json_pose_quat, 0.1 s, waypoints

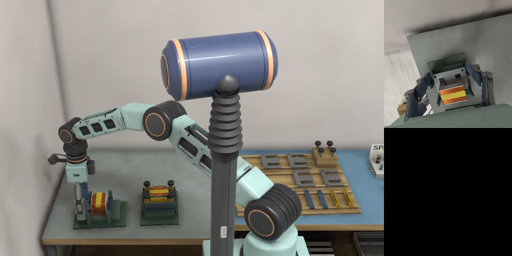R 424 531 50, 0 1 -100, 100 1 0, 102. Base. Camera -963 244 1170, 85 -4 -52, -6 -100 -1
{"arm": {"position": [0.424, 0.531, 0.050], "rotation": [0.004, -0.702, -0.712, -0.001], "gripper": 0.102}, "base": [0.000, 0.000, 0.000]}

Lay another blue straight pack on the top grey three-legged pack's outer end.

{"arm": {"position": [0.422, 0.511, 0.110], "rotation": [0.000, -0.698, -0.716, 0.000], "gripper": 0.101}, "base": [0.000, 0.001, 0.000]}
